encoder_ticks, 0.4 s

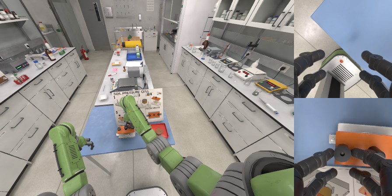R joints -28 28 21 61 124 143 56, 547 54 94, 0 0 -100, -10 99 0, 25, tips 19 -20 147, 18 21 147, -18 18 146, -18 -18 146. L joints 28 -28 71 67 125 142 -129, 399 368 74, 0 0 -100, 70 -71 0, 57, tips 18 36 146, 18 -37 146, -18 -36 146, -18 36 146. Torso joints 769. Base. Camera 116 -8 772, 73 -9 -68, -12 -99 0
1725,2367,2290,2742,3455,3673,2690,25,19,-20,147,18,21,147,-18,18,146,-18,-18,146,2369,1725,2858,2809,3469,3660,583,57,18,36,146,18,-37,146,-18,-36,146,-18,36,146,769,0,0,2048

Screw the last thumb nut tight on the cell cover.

1720,2362,2300,2732,3469,3654,2576,5,19,7,133,18,-16,126,-18,-18,125,-18,18,125,2369,1726,2858,2808,3468,3660,583,57,18,36,146,18,-37,146,-18,-37,146,-18,37,146,769,0,0,2048
